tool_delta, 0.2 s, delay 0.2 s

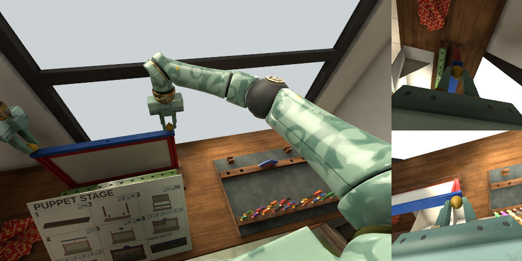R -99 379 423, 0 100 0, 98 0 22, 27. L -545 381 324, 0 100 0, -22 0 98, 27. Base. Camera 688, 0 69 72, 100 0 0

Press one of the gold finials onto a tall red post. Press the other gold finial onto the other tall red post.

R500500500500500500473 L501501508500499499473 B500500500
